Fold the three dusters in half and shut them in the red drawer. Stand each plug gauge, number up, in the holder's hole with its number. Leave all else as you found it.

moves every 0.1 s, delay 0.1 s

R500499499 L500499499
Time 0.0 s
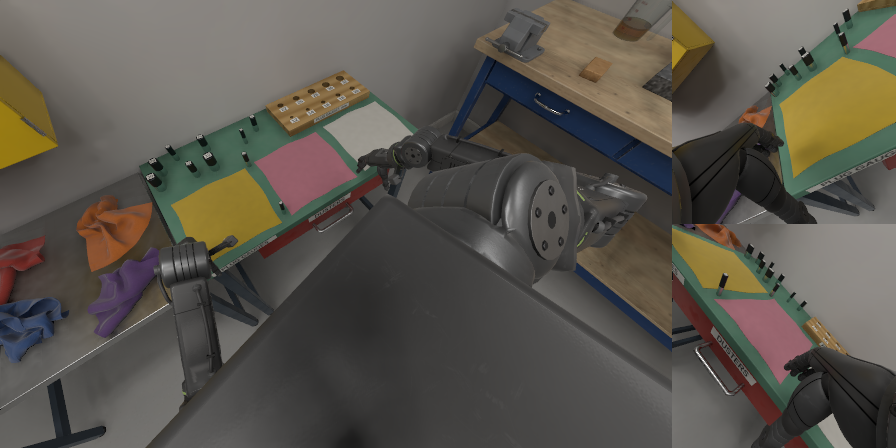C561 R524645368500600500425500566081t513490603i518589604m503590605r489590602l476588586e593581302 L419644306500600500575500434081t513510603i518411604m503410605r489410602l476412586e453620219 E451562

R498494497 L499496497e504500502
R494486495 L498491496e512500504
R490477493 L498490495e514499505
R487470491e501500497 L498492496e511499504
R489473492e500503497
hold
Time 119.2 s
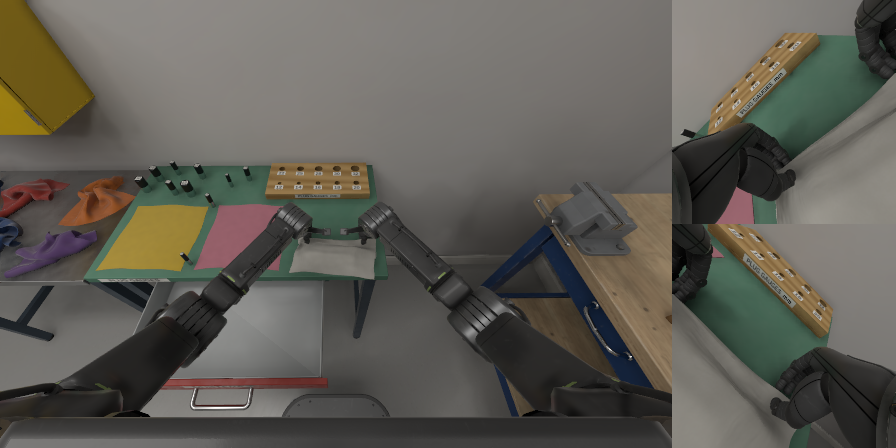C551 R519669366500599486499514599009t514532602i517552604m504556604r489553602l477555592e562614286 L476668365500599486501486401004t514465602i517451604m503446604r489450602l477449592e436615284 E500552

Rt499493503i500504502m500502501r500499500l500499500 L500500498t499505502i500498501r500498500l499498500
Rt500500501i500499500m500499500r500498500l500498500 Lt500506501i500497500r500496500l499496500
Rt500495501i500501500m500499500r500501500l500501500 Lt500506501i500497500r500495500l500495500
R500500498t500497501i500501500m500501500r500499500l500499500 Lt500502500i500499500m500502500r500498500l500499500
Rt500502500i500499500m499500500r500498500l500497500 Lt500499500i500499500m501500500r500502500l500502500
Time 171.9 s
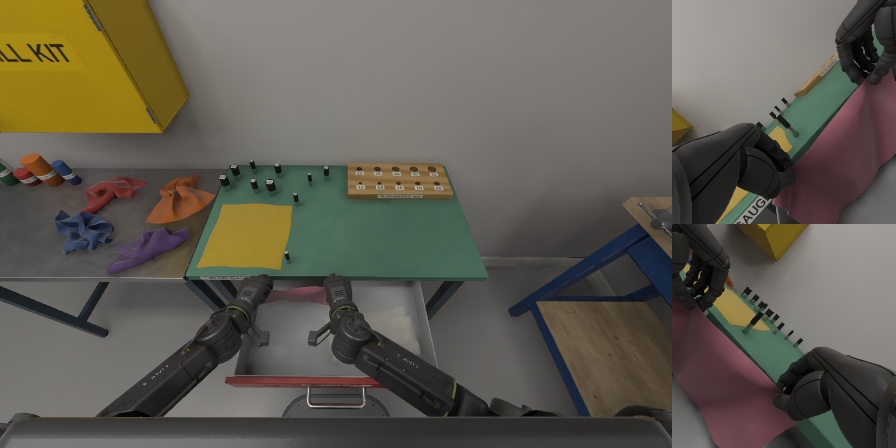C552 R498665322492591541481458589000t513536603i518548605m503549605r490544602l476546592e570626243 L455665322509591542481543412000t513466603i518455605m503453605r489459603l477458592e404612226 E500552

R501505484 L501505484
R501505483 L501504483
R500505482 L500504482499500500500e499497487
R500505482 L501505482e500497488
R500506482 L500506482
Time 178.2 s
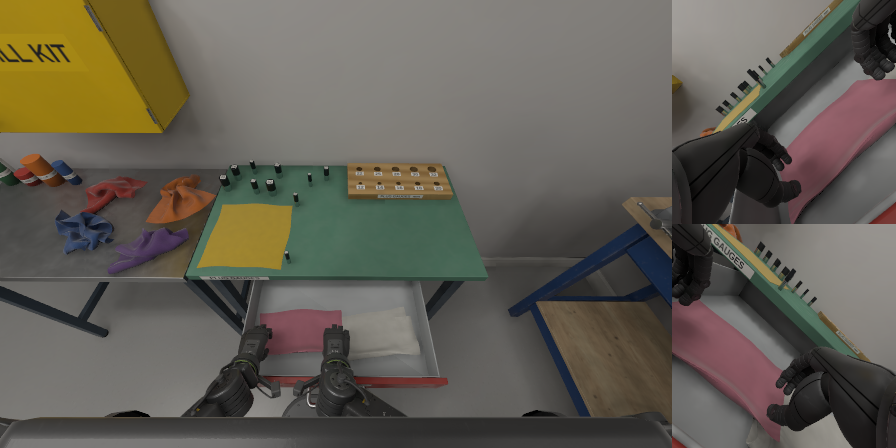C552 R498683292500598518500482598024t513521605i518558605m503558605r489558602l477560592e563626224 L455683292501598519499519402025t513479604i517442605m503442605r489441602l477439592e413612207 E500552

R511468509503501500500 L501468509t500510500r500491500
R512469510503500500500 L501468511503499500500
R513470511503500500500 L500469512503500501500l500498500
R513471511503500500500 L500470511503500500500
R512472510503500500500 L500471511503500500500
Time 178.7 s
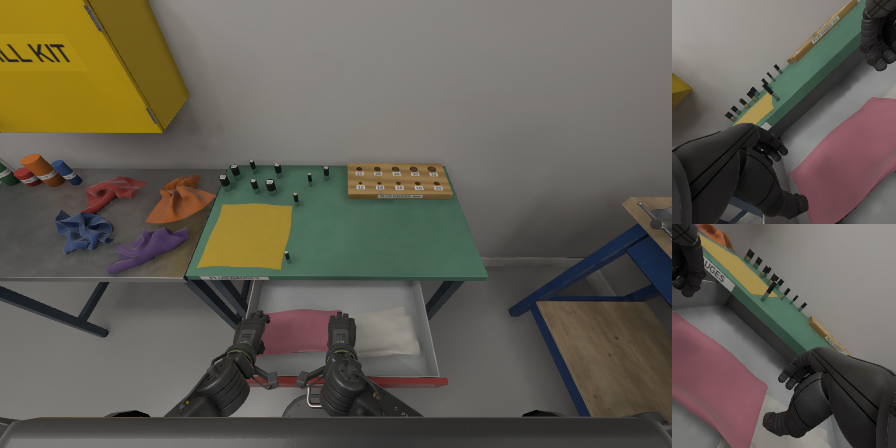C552 R502671295500598521501479598039t513514604i518565605m503565605r489566602l477568591e567626224 L455671295501598520500520402053t513493604i517428605m503428605r489428602l477427592e409610208 E500552

R510474509503500500500e505499498 L501474510503500500500
R509478508e500499492 L500477509
R507484505e498499492 L501484506
Re497500493 L500490503501500500500
L501495501
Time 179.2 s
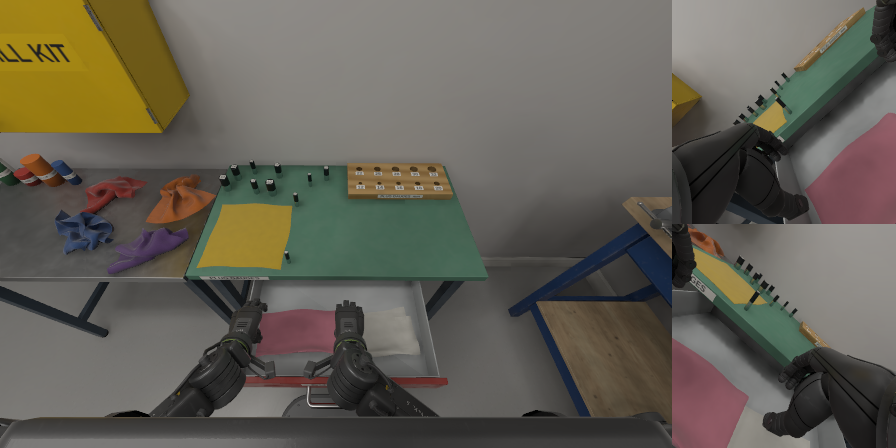C552 R505662299500597523501477597039t513514605i518565605m503565605r489566602l477568591e569625223 L455662299500597523499523403053t513493604i517428605m503428605r489428602l477426592e406609210 E500552

hold
R501500500501500500500
hold
hold
hold
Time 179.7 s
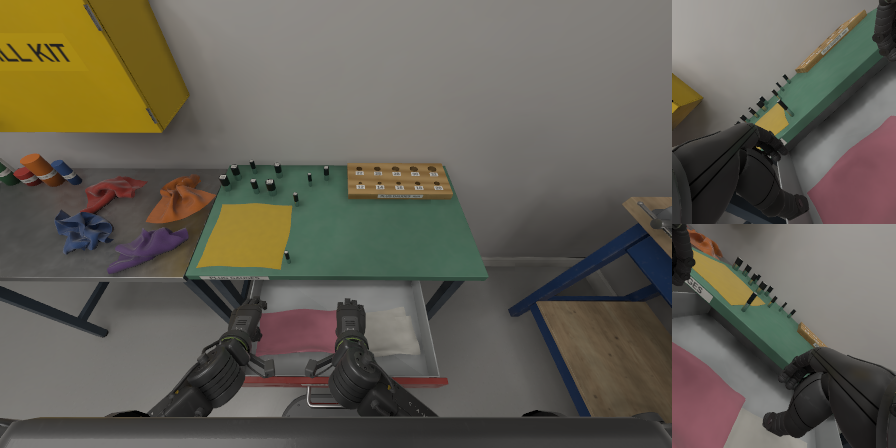C552 R506661299500597524501476597039t513514605i518565605m503565605r489566602l477568591e568625222 L455661300500597524499524403053t513493604i517428605m503428605r489428602l477426592e406609210 E500552

R507501502
R513502504499500500500
R520503506
R523504507499500500500
R526505507499500500500
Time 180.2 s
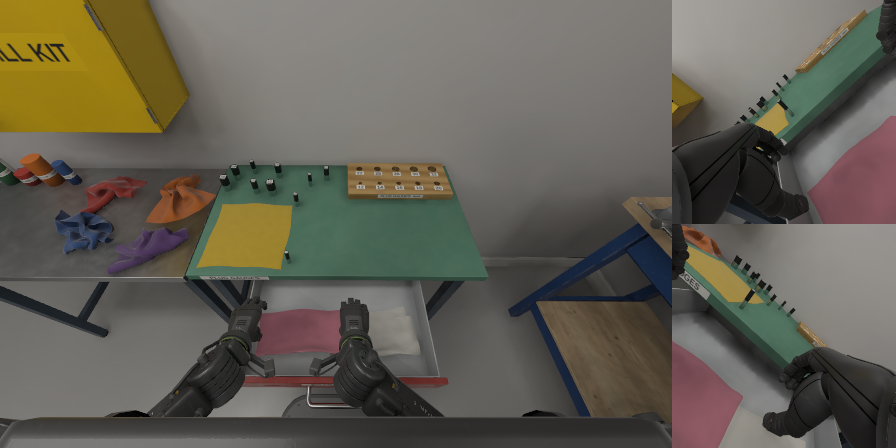C552 R508661300500597524500476597039t513514605i518565605m503565605r489566602l477568591e571625223 L455661300501597524499524403053t513493604i517428605m503428605r489428602l477426592e406609210 E500552

R528505508
R530506508498500500500
R531505509
R533506509498500500500e527491507
R534506510
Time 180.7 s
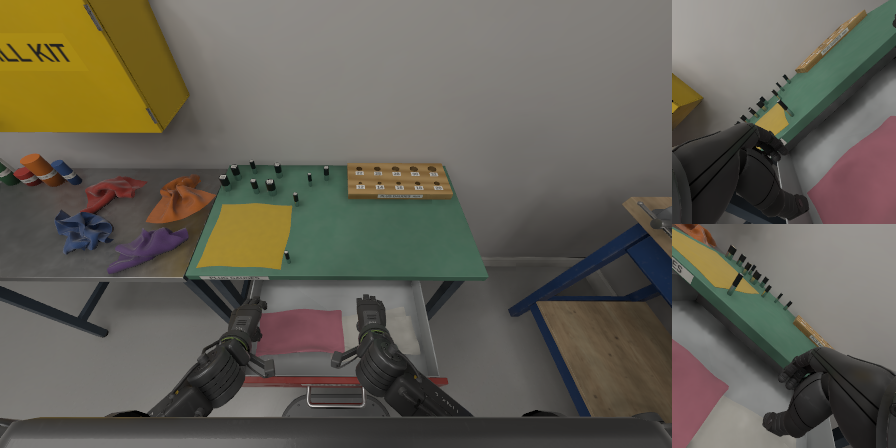C552 R519663303500598522500478598039t513514605i518565605m503565605r489566602l477568591e578623224 L455661300500597524499524403053t513493604i517428605m503428605r489428602l477426592e406609210 E500552

R535506510498500500500
R536506510
R536506511498500500500
R536507510
R535509510498501500500
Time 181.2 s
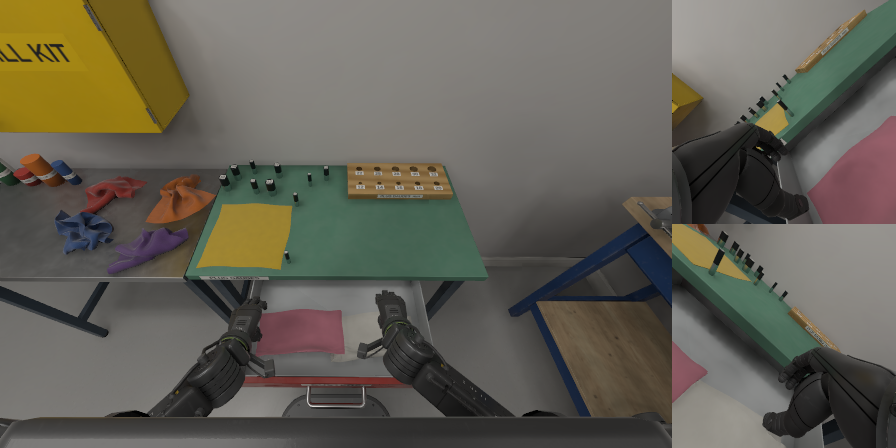C552 R531666307499598520500480598039t513514605i518565605m503565605r489566602l477568591e589619226 L455661300500597524499524403053t513493604i517428605m503428605r489428602l477426592e406609210 E500552

R532512510498501499500
R528516509497500499500
R523521509497500500500
R519525507496500500500e507496510
R515528506496500500500
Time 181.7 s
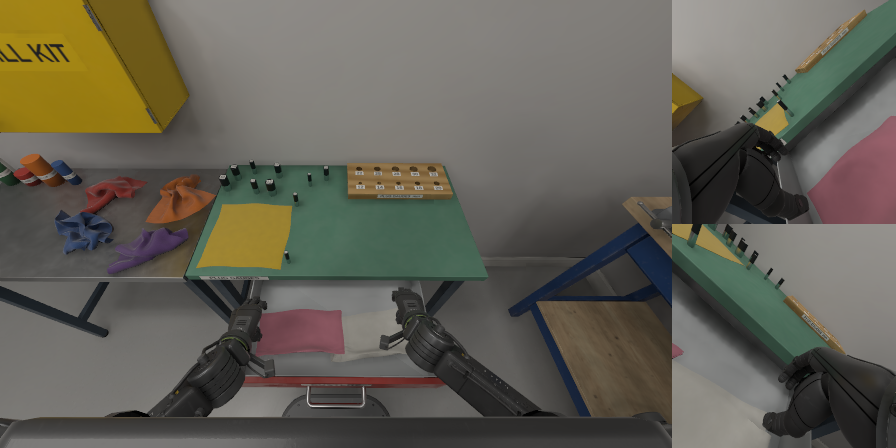C552 R542670310500599517500483599039t513514605i518565605m503565605r489566602l477568591e595615228 L455661300500597524499524403053t513493604i517428605m503428605r489428602l477426592e406609210 E500552

R513529506496500500500
R511529505496500500500
R508528504
R505527502498500500500
R503525501
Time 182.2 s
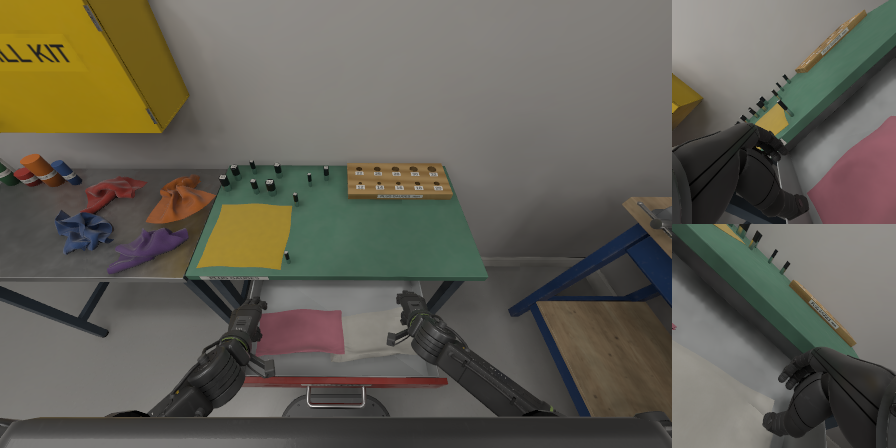C552 R548682313500599512500488599039t513514605i518565605m503565605r489566602l477568591e595615231 L455661300500597524499524403053t513493604i517428605m503428605r489428602l477426592e406609210 E500552

R501523500
R501516499
hold
hold
hold
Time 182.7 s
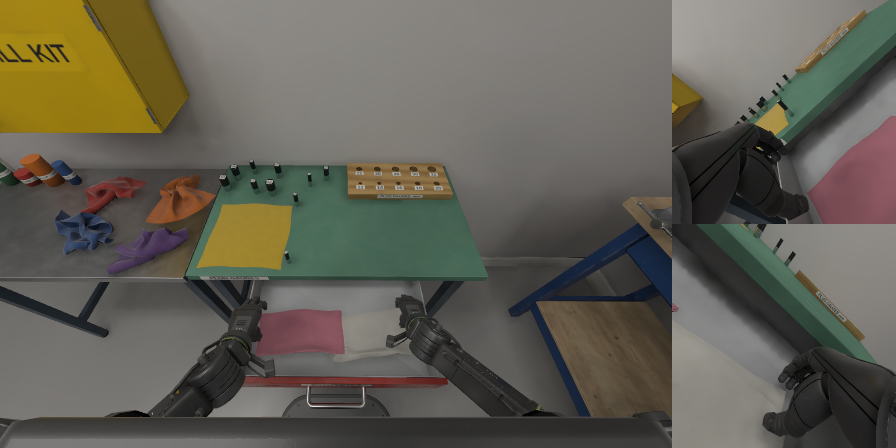C552 R549690313500599511500489599039t513514605i518565605m503565605r489566602l477568591e592617232 L455661300500597524499524403053t513493604i517428605m503428605r489428602l477426592e406609210 E500552

R500500500
hold
R500500500
R500501500
R500503500
R500505500
R500505499
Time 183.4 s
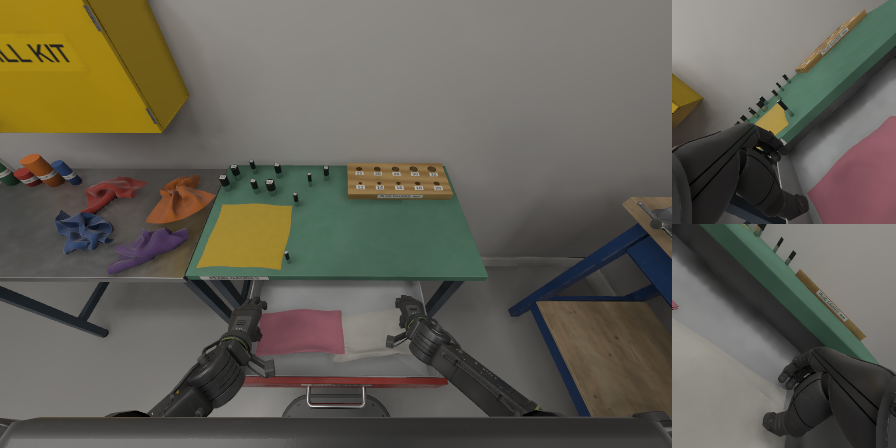C552 R549690313500599511500489599039t513514605i518565605m503565605r489566602l477568591e592618232 L455661300500597524499524403053t513493604i517428605m503428605r489428602l477426592e406609210 E500552

R500504499
hold
hold
hold
hold
hold
